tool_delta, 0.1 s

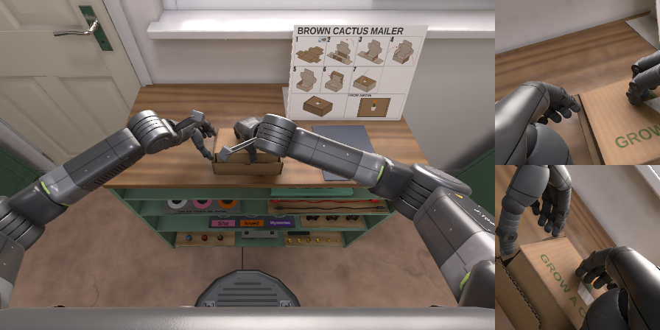R -3 518 409, 0 99 14, -41 -13 90, 75, tips 16 3 124, 21 93 125, 4 92 125, -12 91 121, -27 92 108. L -110 530 429, 44 90 0, 5 -2 -100, 76, tips 15 -1 124, 21 -92 126, 4 -92 125, -12 -93 122, -27 -93 108. Base. Head 0 55. Camera 1400, 0 83 56, 100 0 0

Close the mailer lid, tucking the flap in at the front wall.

R508482503512505499487t498508500i502493501m501498501r500500500l500501500 L498501506499500500484t500489501i500505500m500503500r500500500l500498500 B500500500
